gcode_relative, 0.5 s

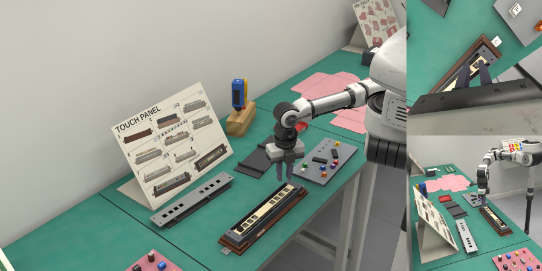R 568 -62 77, -1 0 -100, -55 -84 0, 21. Base. Camera -48 893 919, 61 -60 -52, -73 -69 -6

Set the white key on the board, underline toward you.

G91 G1 X7.7 Y-91.0 Z-3.2 A0.1 B-0.3 C-44.0 S20.8
